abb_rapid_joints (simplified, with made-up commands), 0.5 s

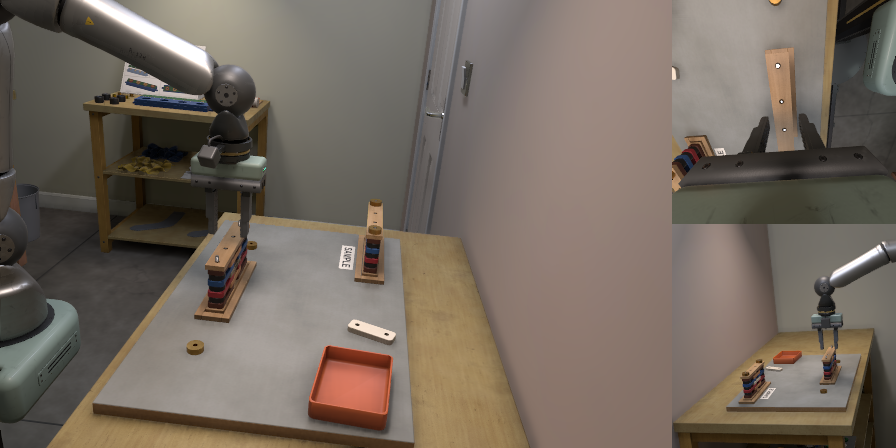R joints 43 1 -42 113 1 65 -84, 82 -387 136, 0 0 -100, 2 100 0, 42. Torso joints 404. Base. Camera -752 -579 501, 93 2 -38, 5 -99 8
MoveAbsJ [42.5,1.4,-42.0,113.3,1.3,65.5,-83.8], v10, fine, tool0;
g_MoveTo 41.8;
Set_torso [404.3];
Set_base [0.0,0.0,0.0];

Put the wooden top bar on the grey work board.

MoveAbsJ [42.9,2.9,-42.2,115.2,2.4,62.5,-85.0], v40, fine, tool0;
Set_base [0.1,0.0,0.0];
